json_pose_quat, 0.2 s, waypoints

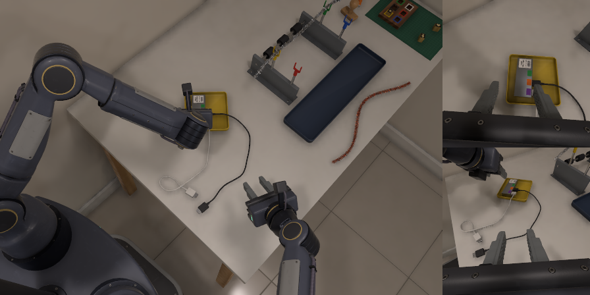R 497 -201 168, 38 71 -59, 88 -47 0, 33. L 573 77 110, 49 42 -76, 66 -75 1, 55. Camera 146 -309 1158, 35 22 -91, 63 -77 6
{"right": {"position": [0.497, -0.201, 0.168], "rotation": [0.234, -0.764, -0.461, -0.387], "gripper": 0.033}, "left": {"position": [0.573, 0.077, 0.110], "rotation": [0.119, -0.878, -0.332, -0.322], "gripper": 0.055}}

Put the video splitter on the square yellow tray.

{"done": true}
